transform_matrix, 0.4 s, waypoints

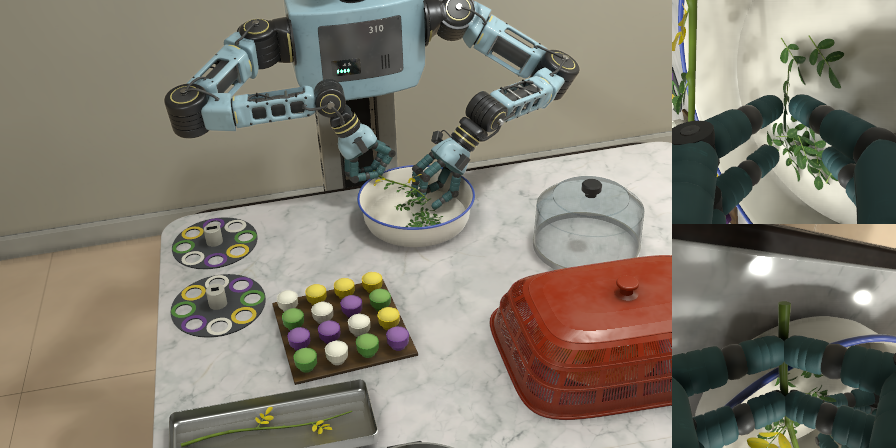R 349 -18 815, 10 41 -91, -21 90 38, 0, tips 19 -6 109, 19 6 108, -19 7 109, -19 -6 109. L 446 61 815, 17 -69 -70, -16 68 -71, 2, tips 19 10 131, 19 -8 131, -19 -11 131, -19 34 130. Base. Camera 1916 -266 1786, -82 7 -57, 15 98 -9
right matrix: -0.974 -0.208 0.096 0.349 -0.152 0.901 0.407 -0.018 -0.171 0.382 -0.908 0.815; gripper: 0.000; thumb: 0.019 -0.006 0.109; index: 0.019 0.006 0.108; middle: -0.019 0.007 0.109; ring: -0.019 -0.006 0.109
left matrix: -0.972 -0.158 0.173 0.446 -0.234 0.682 -0.693 0.061 -0.008 -0.714 -0.700 0.815; gripper: 0.002; thumb: 0.019 0.010 0.131; index: 0.019 -0.008 0.131; middle: -0.019 -0.011 0.131; ring: -0.019 0.034 0.130
base: 0.000 0.000 0.000

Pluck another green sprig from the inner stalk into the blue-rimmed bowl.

right matrix: -0.974 -0.207 0.093 0.349 -0.153 0.901 0.406 -0.019 -0.168 0.382 -0.909 0.814; thumb: 0.019 0.001 0.103; index: 0.019 -0.004 0.101; middle: -0.019 -0.003 0.102; ring: -0.019 0.003 0.102
left matrix: -0.987 0.153 0.043 0.532 0.048 0.543 -0.838 0.088 -0.151 -0.825 -0.544 0.885; gripper: 0.022; thumb: 0.019 0.020 0.132; index: 0.019 -0.019 0.131; middle: -0.019 -0.019 0.131; ring: -0.019 0.032 0.131
